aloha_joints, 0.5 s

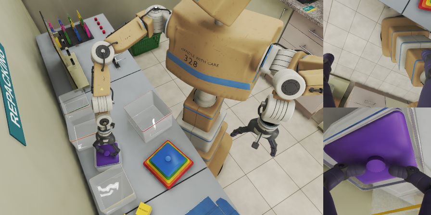R joints 89 22 -125 66 -40 0 36, 554 -254 886, 33 8 -94, -25 97 -1, 30, tips 0 -24 130, 0 23 131. L joints 146 44 -123 128 -73 35 -102, 300 299 1151, 0 0 -100, 0 -100 0, 126, tips 0 75 146, 0 -74 147. Torso joints 585. Base. Camera 756 227 1925, -45 -32 -83, -53 85 -4
[2.547, 0.762, -2.150, 2.240, -1.275, 0.606, -1.774, 1.00, 0.000, 0.075, 0.146, 0.000, -0.074, 0.147, 1.554, 0.382, -2.183, 1.153, -0.697, 0.008, 0.627, 0.24, 0.000, -0.024, 0.130, 0.000, 0.023, 0.131, 0.585, 0.000, 0.000, 0.000]

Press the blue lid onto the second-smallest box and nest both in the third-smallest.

[2.547, 0.762, -2.150, 2.241, -1.275, 0.606, -1.774, 1.00, 0.000, 0.075, 0.146, 0.000, -0.074, 0.147, 1.610, 0.393, -2.160, 1.257, -0.741, -0.015, 0.634, 0.30, 0.000, -0.028, 0.130, 0.000, 0.027, 0.131, 0.585, 0.000, 0.000, 0.000]
